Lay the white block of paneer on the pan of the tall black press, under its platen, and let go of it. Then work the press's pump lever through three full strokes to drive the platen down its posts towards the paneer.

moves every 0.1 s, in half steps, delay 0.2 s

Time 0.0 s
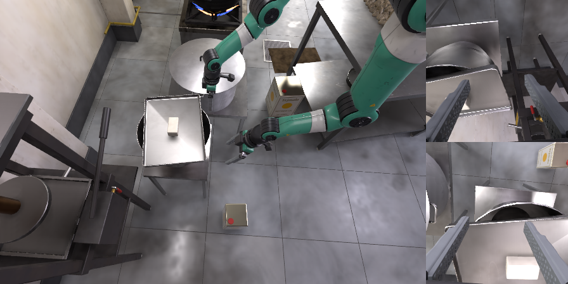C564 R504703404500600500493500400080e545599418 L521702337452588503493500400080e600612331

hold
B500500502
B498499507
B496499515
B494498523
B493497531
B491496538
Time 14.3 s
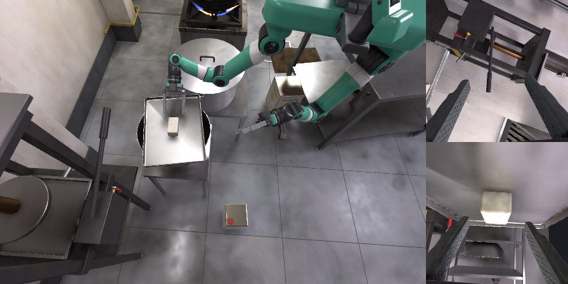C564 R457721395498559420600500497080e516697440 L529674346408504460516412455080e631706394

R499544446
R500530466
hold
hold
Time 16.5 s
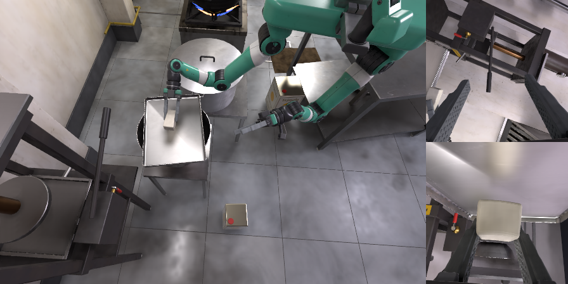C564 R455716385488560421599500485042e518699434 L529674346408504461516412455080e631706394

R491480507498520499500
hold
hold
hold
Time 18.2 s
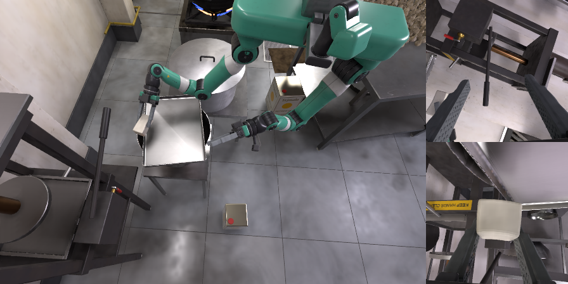C564 R422711372473560424594499466042e494701421 L498675332408504460516412455080e603706381

B544444501
B544444501
B544445501
B542447501
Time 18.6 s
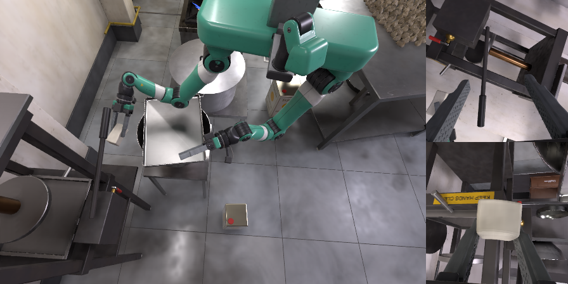C564 R394710359474560424594499467042e467701408 L471674319408504460516412455080e576706369

B540450501
B537454501
B533458501
B528463501
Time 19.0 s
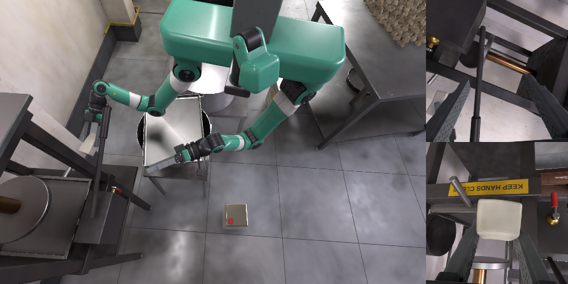C564 R369710347474560424594499467042e440701396 L446674307409504460516412455080e550706357

B524469501
B519476500
B514484500
B508491500
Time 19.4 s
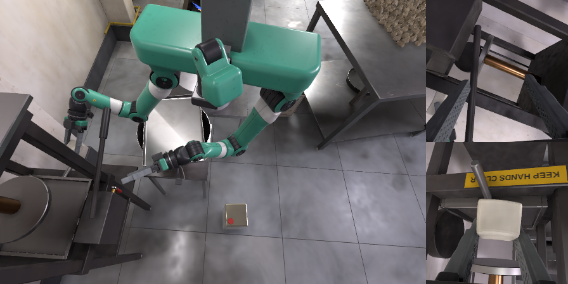C564 R351710339474560424594499467042e422701387 L429674299409504459516412455080e532706348

hold
hold
hold
hold
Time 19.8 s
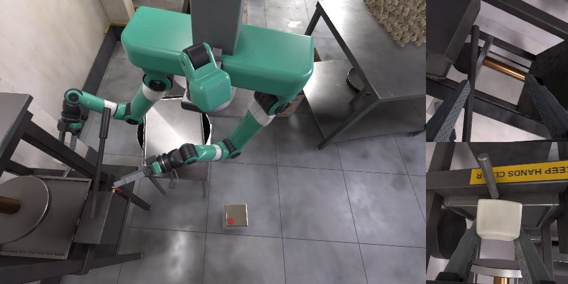C564 R348710337474560424594499467042e416701384 L425674297409504459516412455080e526706346

hold
R498502478
R494506455
R491508424
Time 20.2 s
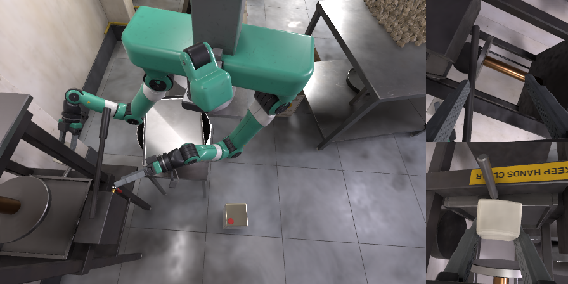C564 R348711337474560424594499467042e416701384 L425675297409504459516412455080e526706346

R487510401
R488512388
R486514381
R487516379
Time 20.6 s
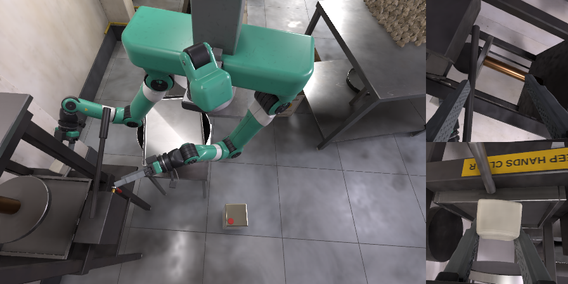C564 R346712325474560424595499467042e416701380 L425675297409504459516412455080e526706346

R484520380
R484530382
R479538387501502503500
R478546395
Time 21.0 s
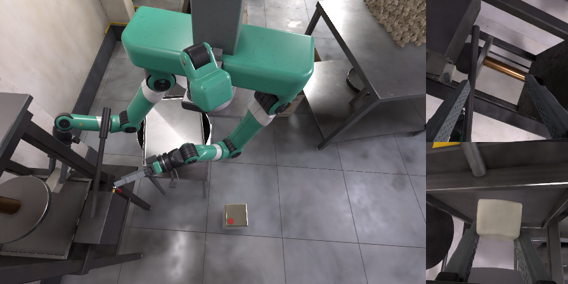C564 R344715307474560424595499468042e414698372 L425675297409504459516412455080e526706346

R477548405
R480540426
R482530446
R488520465
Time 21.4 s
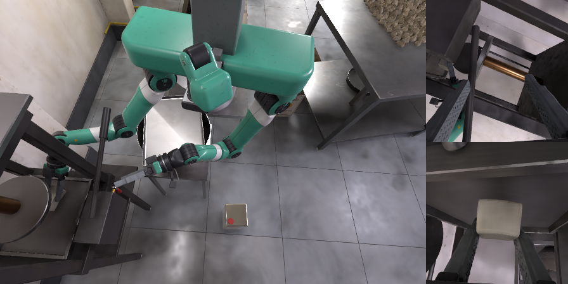C564 R341722290474560424594500467042e411694363 L425675297409504459516412455080e526706346

R492514477499500502520
R494508487
hold
hold
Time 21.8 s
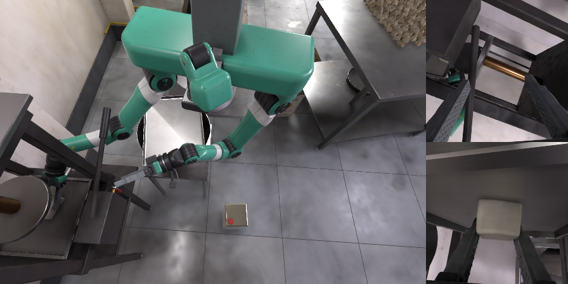C564 R339725284473560424594500467042e409691359 L425675297409504459516412455080e526706346

hold
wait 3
R507488520501500498518 L495498524498506499500
R516474543 L491494552496514500500
R522458575 L482490590491524501500
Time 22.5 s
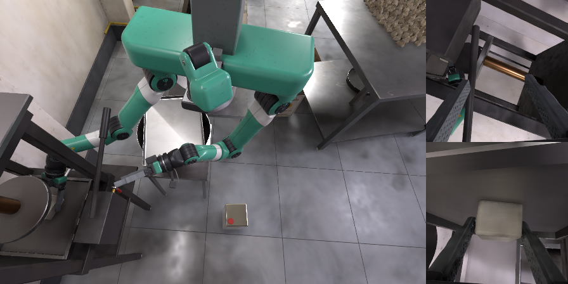C564 R339726284473560424594501467062e409690359 L425675297409504459516412455080e526706346

R527448601 L479488616487530499495
R528444622499502497500 L475484636485536501500
R525448634499506497500 L473484646485538501494
R520458643500510500500 L474482651485540501500
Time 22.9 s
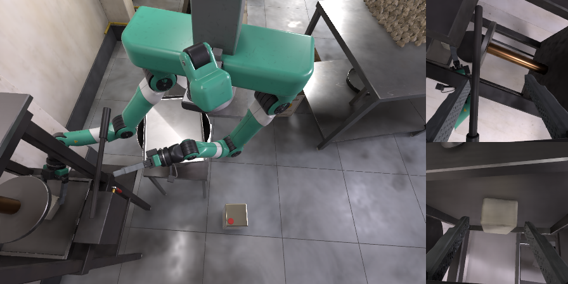C564 R341721293473560425594500467080e412695364 L423673308405502468512411457079e527707348

R518468647500514500500 L471484652485540501500
R516472648500516500500 L462484648486540499500
R515476650500516500500 L448486639486538497495
R512476651500516500500 L422492607490532492500
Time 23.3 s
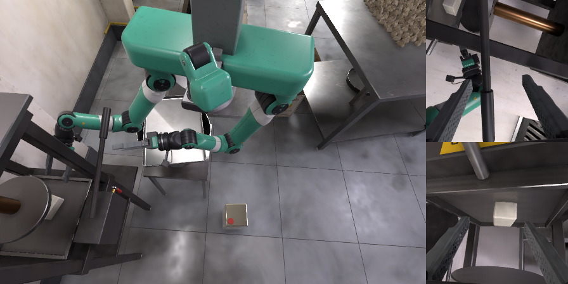C564 R345713314470560426593500462080e416700374 L419671330401501488504407463073e526707352

R513478649501516498500 L401496573494524489500
R511480633501514498500 L401500541497516486500
R510482611501512498500 L412502522497510486500
R508488574500508500500 L443502508
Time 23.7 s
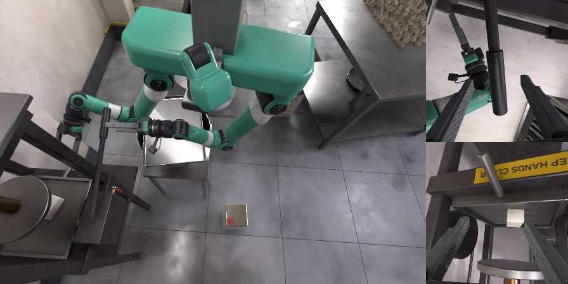C564 R347709338463560429589500454080e420704383 L408669349400504505495405469068e518704354

L470502501500502496497
R502498516 L488500498501500498497
L496500499500500500497
hold
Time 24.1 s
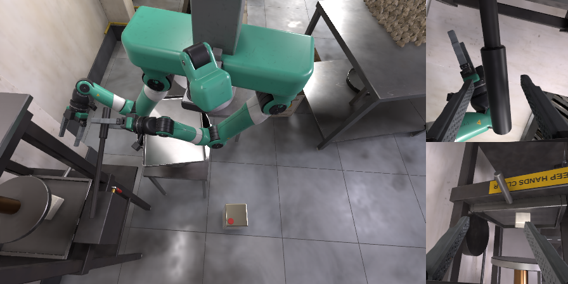C564 R348707352459560431586500449080e422704389 L397670352401509510488405470068e509697353

hold
hold
hold
L500500500500500500460
L500500500500500500460
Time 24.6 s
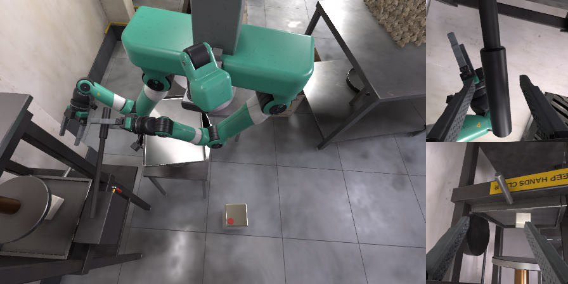C564 R348707352459560431586500449080e422704389 L397670352401509510488405470065e508697353

L500500500500500500460
L500500500500500500463
hold
hold
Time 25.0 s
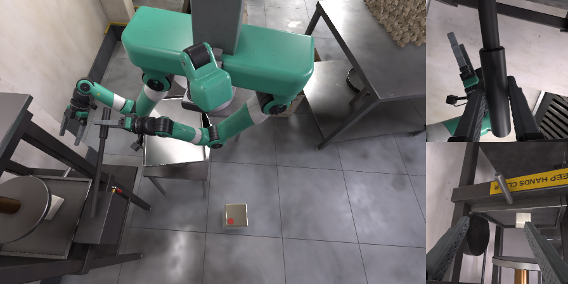C564 R348707352459560431586500449080e421704389 L397669352401509510488405470028e508697353

L500508500498500499500
L500520504494500500500
L500546511485500501500
L502578518474500501500
L501608520463500501500
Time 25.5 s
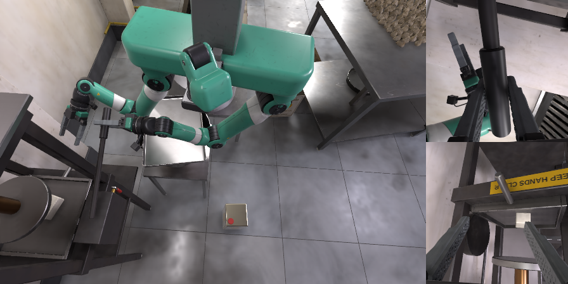C564 R348707352459560431586500449080e422704389 L397670352401509510488405471028e509697353

L502632518456500502500
L500646511452498503500
L499652502450498502500
L500646494451500500500
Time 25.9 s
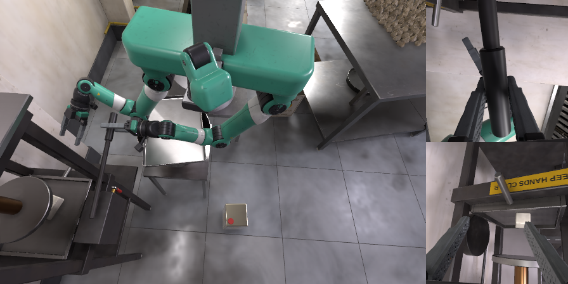C564 R349707352459560431586500449080e422704389 L397684355401509508490401487028e514702356

L499632487455500500500
L499608485464500499500
L499580487475498497500
L499546491
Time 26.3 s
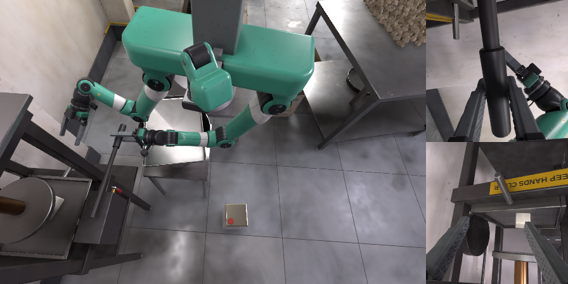C564 R349707352459560431586500449080e422704389 L397705355401508506493401512028e519704357

L500516496498498495500
L500476504510498495500
L501436509524500494500
L500398511536500495500
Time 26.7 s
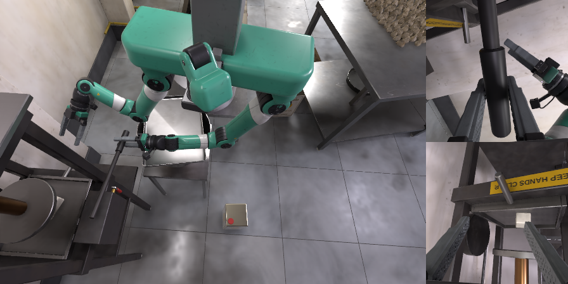C564 R348707352459560431586500449080e422704389 L397713354400508505493402521028e519705357

L500370506545500496500
L499356497548500497500
L498350489550498498500
L497356480548498499500
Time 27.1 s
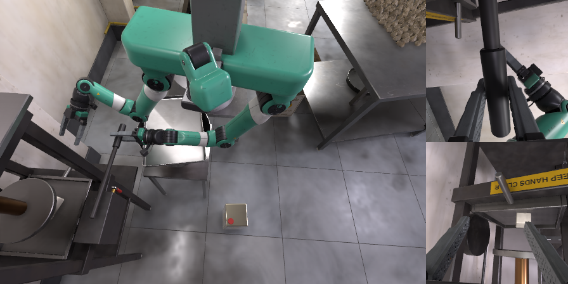C564 R348707352459560431586500449080e421704389 L397700355401511506490401505028e519704357

L497370475543498500500
L497396475534498500500
R500500500 L497426480523500502500
L498462489
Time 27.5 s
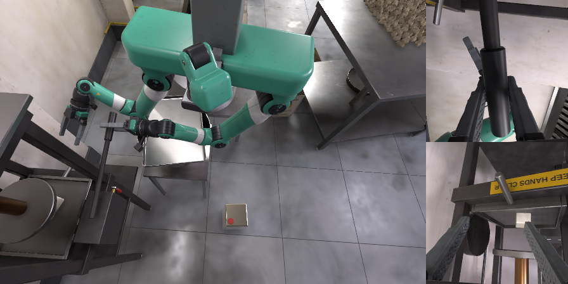C564 R348707352459560431586500449080e421704389 L397678354401511509487403479028e512700355

L499494497499500504500
L500532506488498504500
L500572517473498504500
L500608522462500504500
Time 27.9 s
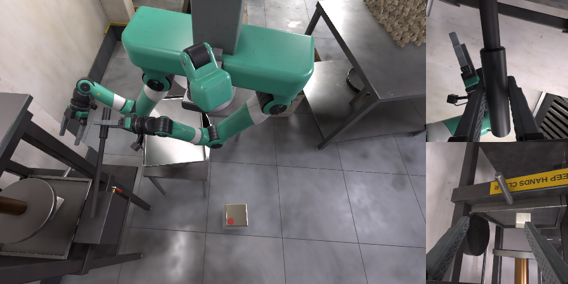C564 R348707352459560431586500449080e421704389 L397670352401511510487406470028e508697353

L501636520454500503500
L501650513450500502500
L500658504448500501500
L500652496450500502500
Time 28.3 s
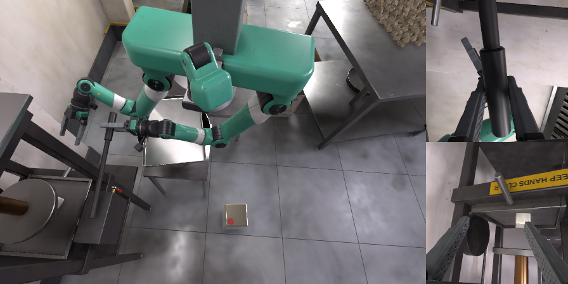C564 R349707353459560431586500449080e421704389 L397683355401509508490402486028e514701356

L498638489455500500500
L499610487464498499500
L499582487473498498500
L499548491486498497500
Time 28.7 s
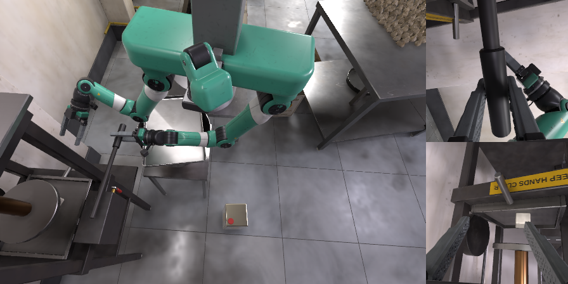C564 R349707352459560431586500449080e421704389 L397705355401508506493401512028e519704357

L499516497497498497500
L500476504510500495500
L500436511524500494500
L500398511536500495500
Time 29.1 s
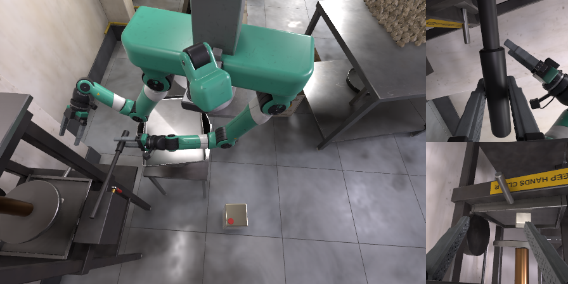C564 R348707352459560431586500449080e421704389 L397713354400508505493402521028e519705357

L499370508545500496500
L498354499548500497500
L497350490550500498500
L496356481548500499500
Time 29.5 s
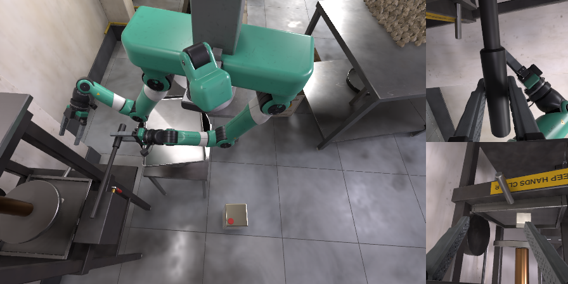C564 R348707353459560431586500449080e421704389 L397700355401510506490401505028e519704357

L497370475543500500500
L497396475534500500500
L497426480523500500500
L498462489
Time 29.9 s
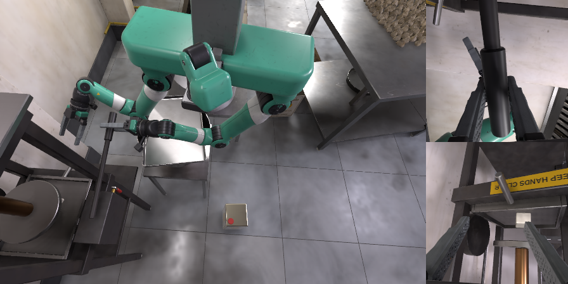C564 R348707352459560431586500449080e421704389 L397678354401511509488403479028e512700355

L499496497499498502500
L499532508486498503500
L500572517473500504500
L500608522462500504500
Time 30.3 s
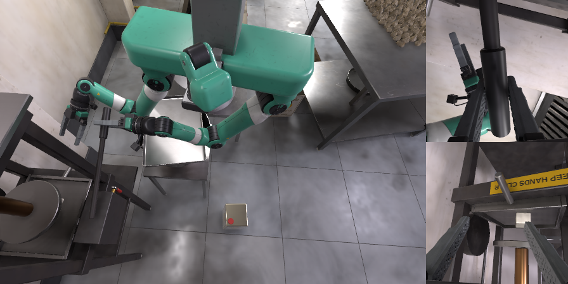C564 R348707352459560431586500449080e421704389 L397670351401511510487406469028e508697353

L500636522454500503500
L499650513450500502500
L499658504448500501500
L499652497450500502500
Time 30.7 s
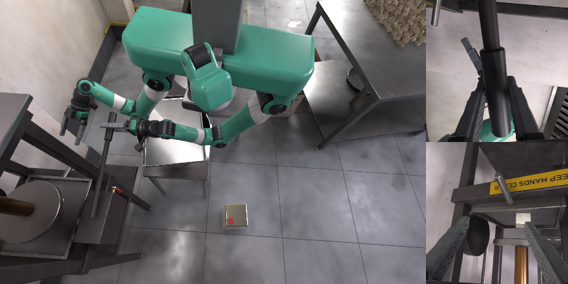C564 R349707353459560431586500449080e421704389 L397683354401509508490402486028e514701356

L498638489455500500500
L499610487464498499500
L499582487475498499500
L499548491486498497500
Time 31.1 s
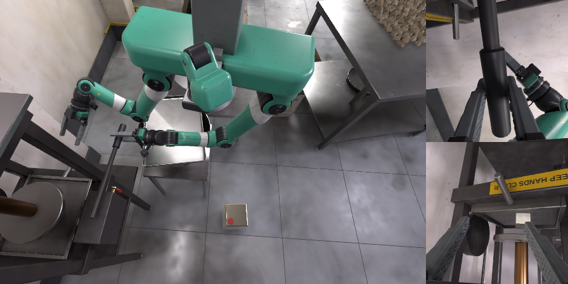C564 R349707352459560431586500449080e421704389 L397705355401508506493401512028e519704357

L499516497497498497500
L498478506508500495500
L500438511524500494500
L499400513534500494500
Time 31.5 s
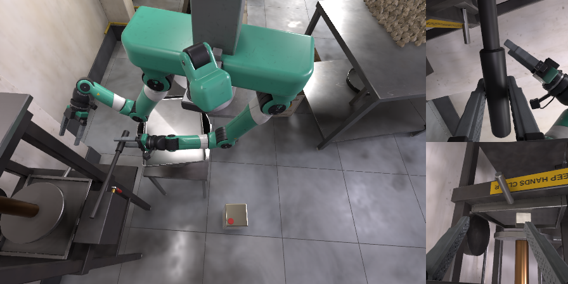C564 R348707352459560431586500449080e421704389 L397713354400508505493402521028e520705357

L499374508543500495500
L497358501546500497500
L497352492548500497500
L498358484548500499500
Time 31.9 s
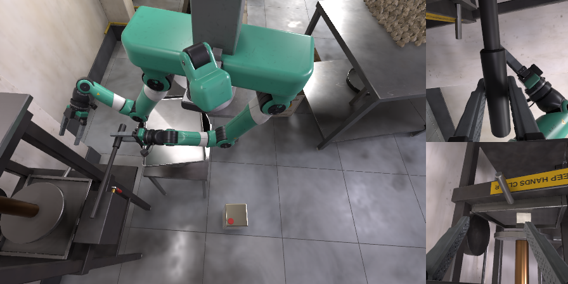C564 R348707352459560431586500449080e421704389 L397700355401511506490401505028e519704357

L497374480541500499500
L497400480532500500500
L496430481523500502500
L498456489514500503500
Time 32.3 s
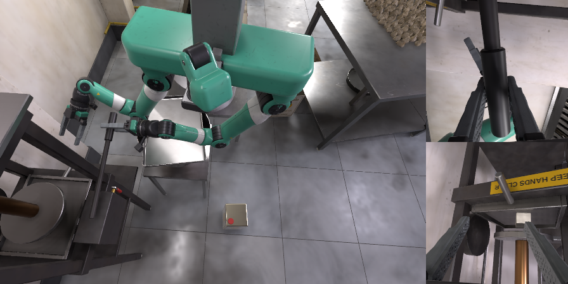C564 R348707352459560431586500449080e421704389 L397679354401511509487403480028e512700355

hold
hold
hold
L498496499
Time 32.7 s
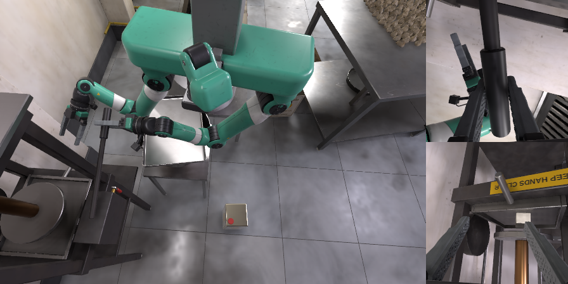C564 R348707352459560431586500449080e421704389 L397670351401511510487406470028e508697353

hold
hold
L498498499499498502517
hold
hold
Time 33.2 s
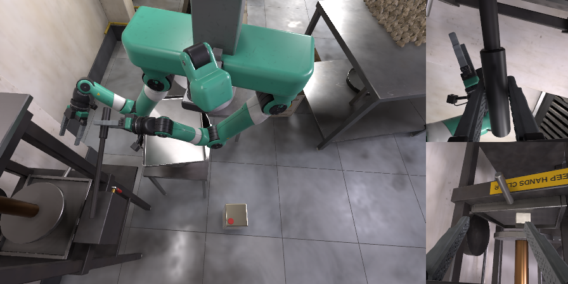C564 R348707352459560431586500449080e421704389 L397669351401511510487406469028e508697353

L500500500499500502500
L511500500499500502536
L529498498500498504500
L555496496499496508500
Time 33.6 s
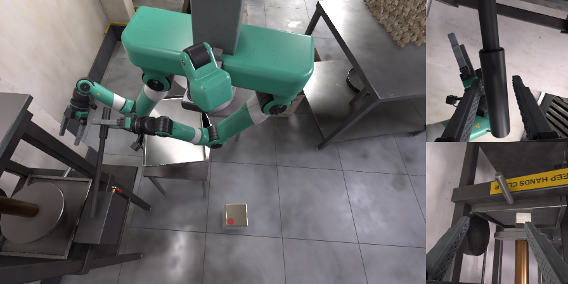C564 R348707352459560431586500449080e421704389 L397669351401510509488406470045e508697353

L579496494499494513500
L597500495500494517500
L607504496501494524500
L606510498501492524500
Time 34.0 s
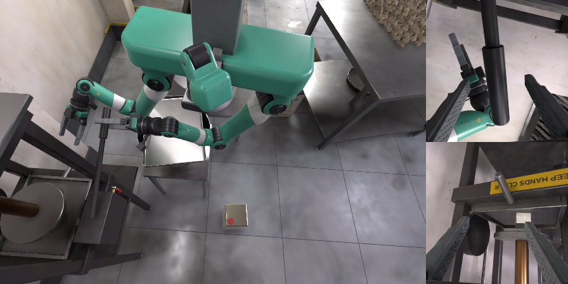C564 R348707352459560431586500449080e421704389 L403669351401506508491405470080e513701354

L597512499501492524500
L574508498501494520500
L545504500
hold
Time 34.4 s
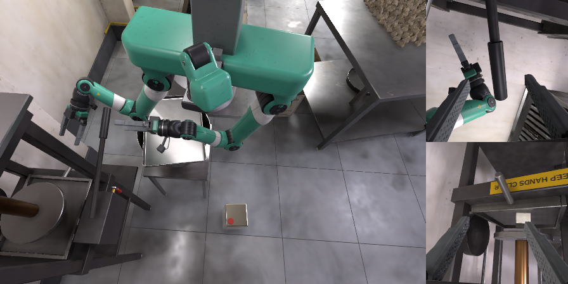C564 R348707352460560431586500449080e421704389 L420670350400495504504405469080e530709356

hold
hold
hold
hold
